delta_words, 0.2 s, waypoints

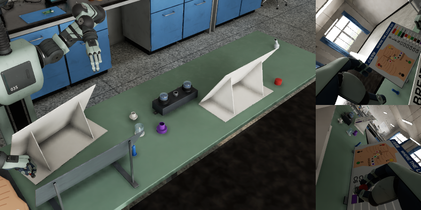R -486 960 793, 24 97 6, 94 -24 25, 8, tips 13 27 104, 20 48 106, 5 47 105, -8 34 48. L -272 733 1174, 11 95 -28, -35 30 89, 53, tips 13 -6 105, 20 -72 105, 5 -72 105, -8 -34 56. Base. Camera 1097, 0 62 78, 100 0 0

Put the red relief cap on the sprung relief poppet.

R right 9 up 49 away 4 tipaway 1 cw 7 tipright 3 close 8t502513496i498492497m500493497r500501499 L right 41 up 3 away 36 ccw 4t500500500i500499500m500500500r500499500 B500500500
